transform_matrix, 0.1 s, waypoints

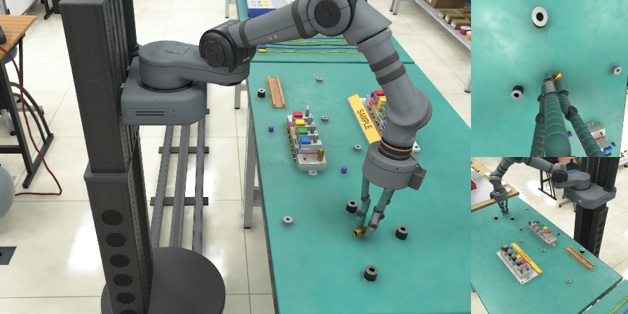R 520 -329 26, -9 -5 -99, -92 -39 10, 20. Base. Camera 165 -1079 759, 5 81 -58, 100 -5 3
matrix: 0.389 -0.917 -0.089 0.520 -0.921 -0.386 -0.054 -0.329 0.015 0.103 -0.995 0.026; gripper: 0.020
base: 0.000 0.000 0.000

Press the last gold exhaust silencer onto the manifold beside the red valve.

matrix: 0.676 -0.734 -0.070 0.515 -0.734 -0.661 -0.157 -0.293 0.069 0.158 -0.985 0.053; gripper: 0.015
